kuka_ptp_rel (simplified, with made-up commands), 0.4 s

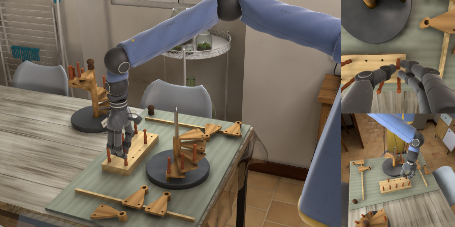R joints 101 5 -114 77 -70 15 62, 851 92 853, 0 0 -100, -17 99 0, 5, tips 0 -16 177, 15 14 178, -15 9 178. Torso joints 652. Base. Camera -166 1087 1735, 55 -69 -46, -79 -61 -3

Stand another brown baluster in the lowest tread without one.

PTP_REL {A1 0.38, A2 0.09, A3 0.27, A4 0.17, A5 -0.35, A6 0.22, A7 0.03}
GRIP(0.3)
SET_thumb({thumb_x 0.0, thumb_y 4.4, thumb_z -2.1})
SET_index({index_x 0.0, index_y -2.9, index_z -1.4})
SET_middle({middle_x 0.0, middle_y -1.4, middle_z -1.2})
